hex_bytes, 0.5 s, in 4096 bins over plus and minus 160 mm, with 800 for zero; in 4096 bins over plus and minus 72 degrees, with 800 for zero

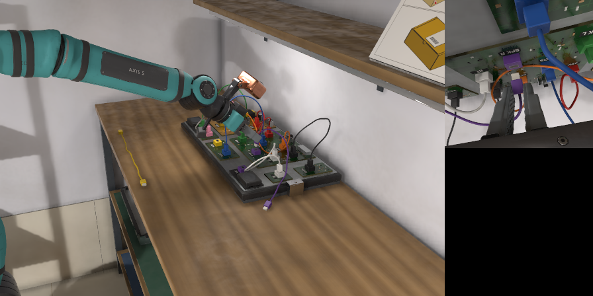R 87 527 1241, 70 67 27, -35 -1 94, 13. Base. Camera 616, 0 41 91, 100 1 0

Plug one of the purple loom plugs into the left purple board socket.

83A80687F800800800E8E800800800
